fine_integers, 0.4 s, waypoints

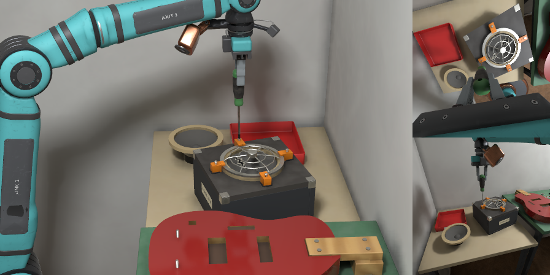R 681 -172 1107, 0 0 -100, -55 -83 0, 31. Base. Camera -357 -1456 1814, 52 72 -47, 81 -59 -2
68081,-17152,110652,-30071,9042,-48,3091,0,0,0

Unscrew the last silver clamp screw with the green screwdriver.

68089,-17104,110523,-30513,7355,-17,9,11,8,0
